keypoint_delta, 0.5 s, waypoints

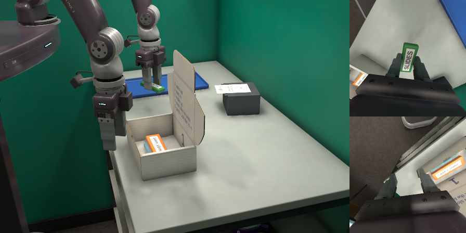R -156 444 827, -1 100 0, 22 0 98, 60. L -90 470 1245, 0 100 1, 65 -1 76, 34. Base. Camera 585, -2 43 90, 100 4 0

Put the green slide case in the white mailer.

R500500499500500501500500501 L469497363507500481494499510 B500500500
